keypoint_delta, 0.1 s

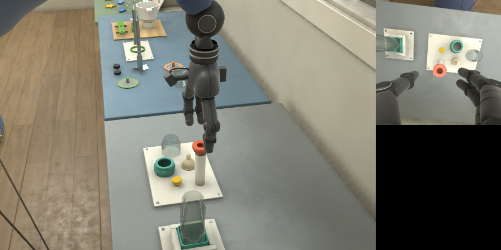R 33 526 787, 0 100 -1, -24 1 97, 89, tips 0 -56 177, 15 55 178, -15 55 178. Camera 699, 0 55 84, 100 0 0

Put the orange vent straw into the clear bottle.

R500500500t500500500i500499500m500499500
